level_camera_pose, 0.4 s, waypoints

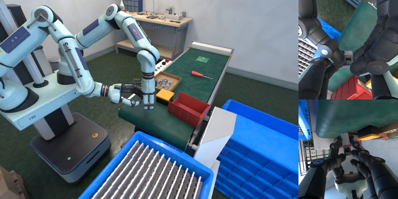R -25 486 604, 96 26 8, -3 -17 98, 12, tips 0 -18 176, 15 16 178, -15 16 178. L 9 536 604, 2 100 -4, -8 4 100, 17, tips 0 21 177, 15 -19 178, -15 -19 177. Camera 1381, 2 64 77, 100 -3 0
R494622401596526508497483598012t500500500i500500500m500500500 L502634401502600496492504600017t500500500i500500500m500500500

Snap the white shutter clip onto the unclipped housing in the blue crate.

L502634401502600496492504600003t500477490i500518492m500518493
